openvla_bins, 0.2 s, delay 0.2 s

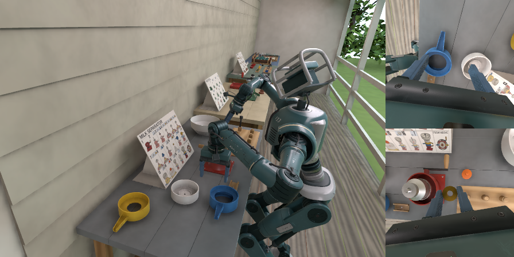R 200 -48 1466, -45 80 40, 8 -41 91, 31. L 85 193 1004, -4 92 40, -94 -17 28, 89. Base. Camera 1497, 4 -92 -40

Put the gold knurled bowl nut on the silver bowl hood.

118 145 99 127 128 129 50 128 128 128 128 128 128 206 128 128 128
